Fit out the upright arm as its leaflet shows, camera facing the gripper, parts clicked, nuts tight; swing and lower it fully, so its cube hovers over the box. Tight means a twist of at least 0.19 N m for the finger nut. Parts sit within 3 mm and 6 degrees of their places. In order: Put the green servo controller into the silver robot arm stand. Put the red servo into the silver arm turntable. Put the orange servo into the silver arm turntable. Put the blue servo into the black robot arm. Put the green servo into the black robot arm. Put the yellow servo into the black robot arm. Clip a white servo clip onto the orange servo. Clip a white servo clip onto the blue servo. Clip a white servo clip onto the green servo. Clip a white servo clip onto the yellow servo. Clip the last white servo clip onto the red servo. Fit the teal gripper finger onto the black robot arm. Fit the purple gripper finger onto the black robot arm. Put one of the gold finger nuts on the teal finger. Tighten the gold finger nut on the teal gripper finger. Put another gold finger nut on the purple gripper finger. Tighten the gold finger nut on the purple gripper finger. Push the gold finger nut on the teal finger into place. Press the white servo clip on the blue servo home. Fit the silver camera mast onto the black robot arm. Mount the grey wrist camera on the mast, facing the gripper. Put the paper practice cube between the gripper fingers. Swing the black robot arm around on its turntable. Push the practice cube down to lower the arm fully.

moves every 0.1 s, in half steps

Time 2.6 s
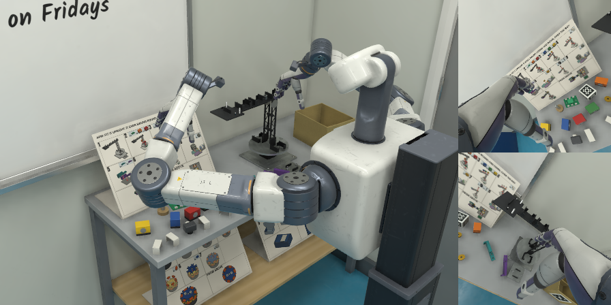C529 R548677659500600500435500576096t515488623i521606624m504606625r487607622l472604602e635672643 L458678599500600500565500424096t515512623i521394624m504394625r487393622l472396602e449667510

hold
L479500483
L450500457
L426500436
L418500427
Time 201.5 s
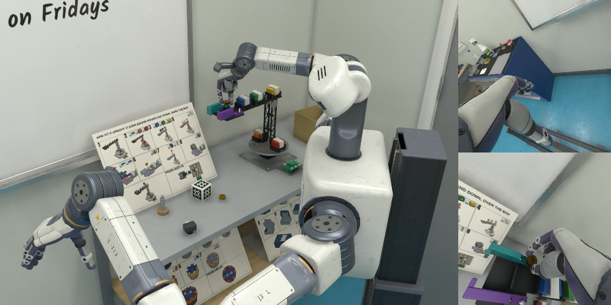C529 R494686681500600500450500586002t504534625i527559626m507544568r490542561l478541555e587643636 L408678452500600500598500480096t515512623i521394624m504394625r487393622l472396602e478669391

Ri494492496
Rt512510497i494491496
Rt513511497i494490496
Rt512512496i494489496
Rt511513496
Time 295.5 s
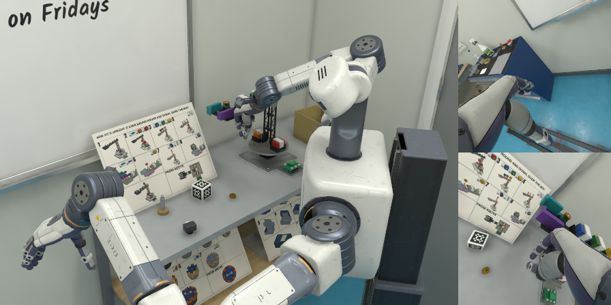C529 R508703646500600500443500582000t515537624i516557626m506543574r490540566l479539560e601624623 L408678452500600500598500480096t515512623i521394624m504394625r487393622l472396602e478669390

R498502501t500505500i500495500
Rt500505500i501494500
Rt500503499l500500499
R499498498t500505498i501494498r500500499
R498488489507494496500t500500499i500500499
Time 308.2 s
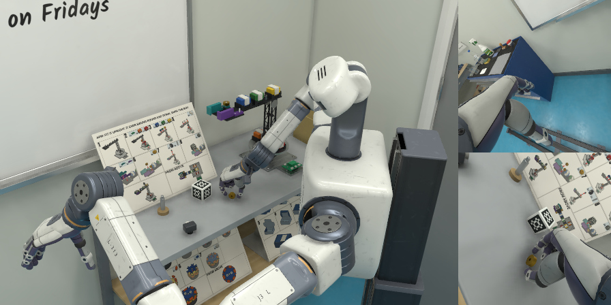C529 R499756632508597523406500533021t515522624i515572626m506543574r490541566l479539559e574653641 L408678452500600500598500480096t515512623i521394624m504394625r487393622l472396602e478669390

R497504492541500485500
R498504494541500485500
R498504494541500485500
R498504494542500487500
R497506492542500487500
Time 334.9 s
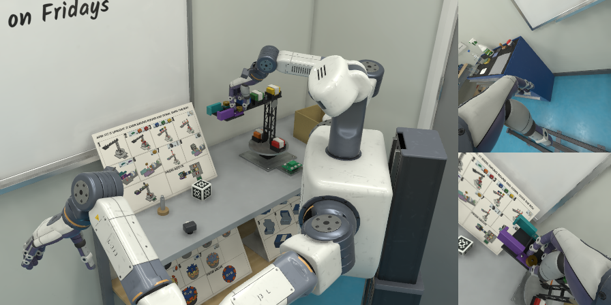C529 R506687668500600499423501564005t506532624i525560626m507545569r490541562l478540556e604645630 L408678452500600500598500480096t515512623i521394624m504394625r487393622l472396602e478669390

Rt512510497i494490496
Rt511512497i494489496
Rt510513496
hold
Rt503499500i497502500
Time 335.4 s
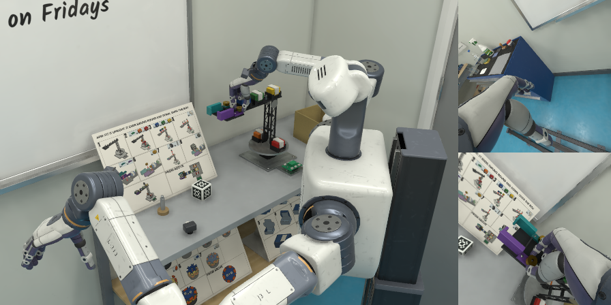C529 R506687668500600499423501564010t515529625i517563626m507545569r490541562l478540556e604645630 L408678452500600500598500480096t515512623i521394624m504394625r487393622l472396602e478669390

Rt502496500i499505500
Rt500496500
Rt495497500i505502500
Rt489501500i510499500
Rt486505500i514495500
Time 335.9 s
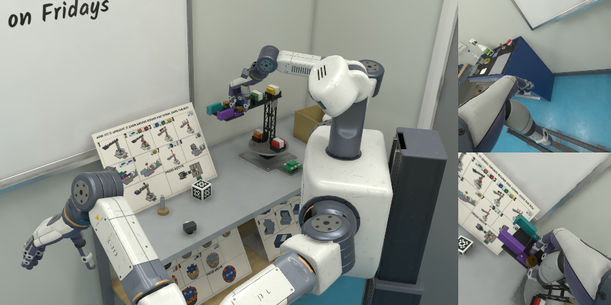C529 R506687668500600499423501564015t508526625i523566626m507545569r490541562l478540556e604645630 L408678452500600500598500480096t515512623i521394624m504394625r487393622l472396602e478669390

Rt489508499i511493499
Rt496509499i504492499
Rt505511499i497489498
Rt509512499i493487497
Rt511508499i494490497
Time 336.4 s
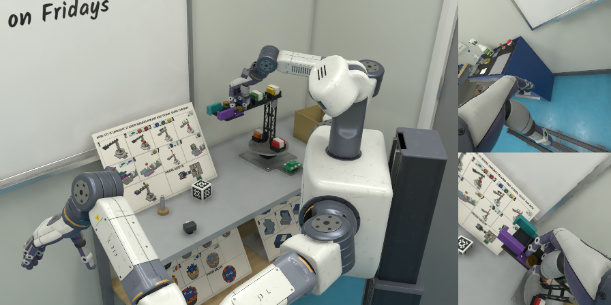C529 R506687668500600499423501564002t503535625i528557626m507545569r490541562l478540556e604645630 L408678452500600500598500480096t515512623i521394624m504394625r487393622l472396602e478669390

hold
Rt511508499i495492497
Rt511508498i494491496
Rt512509498i494491496
Rt512510497i493490496
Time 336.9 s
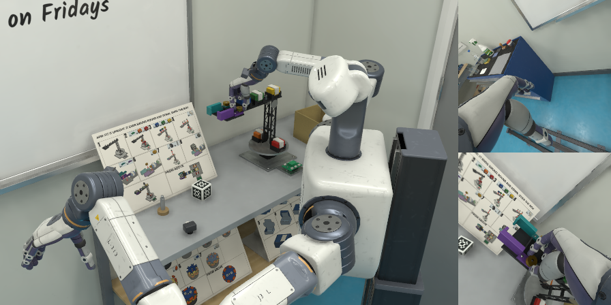C529 R506687668500600499423501564006t507532625i523560626m507545569r490541562l478540556e604645630 L408678452500600500598500480096t515512623i521394624m504394625r487393622l472396602e478669390

Rt512511497
Rt511512496i495489496
Rt510513496
Rt504499499i497501499
Rt502497500i498504500
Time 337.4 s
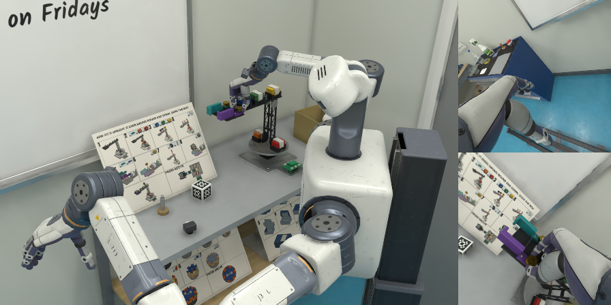C529 R506687668500600499423501564011t515528625i516564626m507545569r490541562l478540556e604645630 L408678452500600500598500480096t515512623i521394624m504394625r487393622l472396602e478669390

Rt501495500i499505500
Rt497497500i503503500
Rt491499500i509500500
Rt486504500i513496500
Rt487507500i513493500
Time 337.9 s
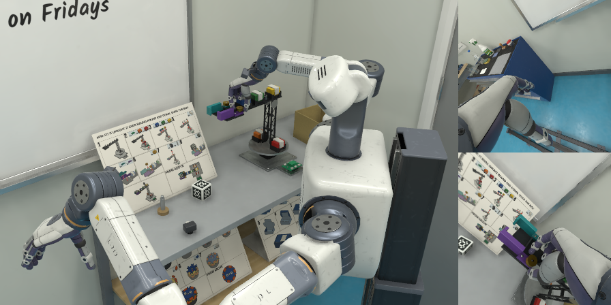C529 R506687668500600499423501564013t505527625i526565626m507545569r490541562l478540556e604645630 L408678452500600500598500480096t515512623i521394624m504394625r487393622l472396602e478669390

Rt493508499i507492499
Rt502510499i499490498
Rt509513499i494488497
Rt510512499i493488497
Rt510508499i494491497
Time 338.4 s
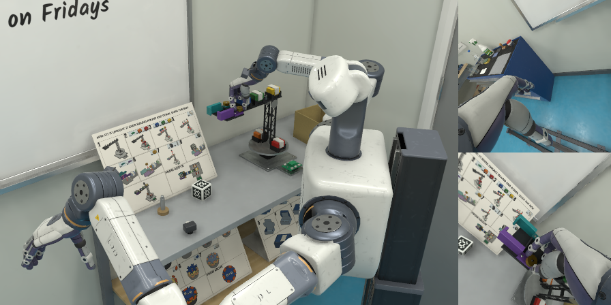C529 R506687668500600499423501564002t503535625i528558626m507545569r490541562l478540556e604645630 L408678452500600500598500480096t515512623i521394624m504394625r487393622l472396602e478669390

R500502500t511508499
Rt511508498i495491496
Rt512509498i495491496
Rt512509497i494491496
Rt513510497i494490496
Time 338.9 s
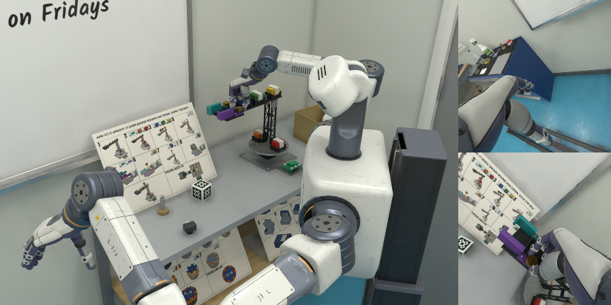C529 R506687668500600499423501564007t508531625i522561626m507545569r490541562l478540556e604645630 L408678452500600500598500480096t515512623i521394624m504394625r487393622l472396602e478669390

Rt512511496i494489496
hold
Rt508513496
Rt502498500i498502500
Rt502495500i499505500
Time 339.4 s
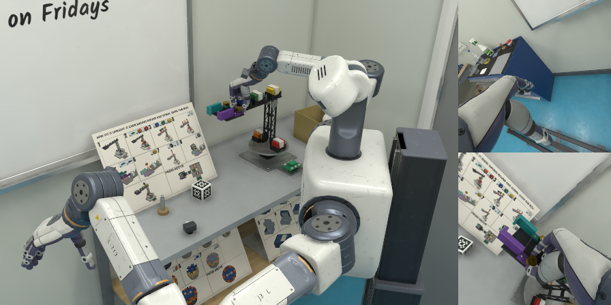C529 R506687668500600499423501564011t515528625i515564626m507545569r490541562l478540556e604645630 L408678452500600500598500480096t515512623i521394624m504394625r487393622l472396602e478669390

Rt499495500i501505500
Rt494498500i506502500
Rt488502500i512498500
Rt485506500i513494500
Rt490508500i510493500
